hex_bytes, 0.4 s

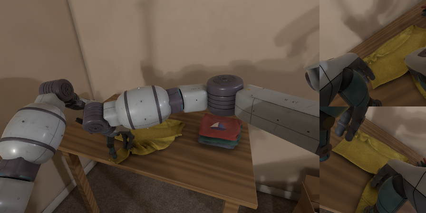R -208 525 570, -5 99 -10, 48 11 87, 55, tips 21 21 153, 30 97 155, 5 96 154. L -325 439 651, -1 100 -1, -35 -1 -94, 56, tips 22 -20 153, 30 -96 154, 6 -97 154. Base. Camera 551, -3 48 88, 100 5 0

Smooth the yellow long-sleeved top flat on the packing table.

80D7807FB8008008008A38008008008017F280180480080C800800800800800800861800800800800800800800800800800800800
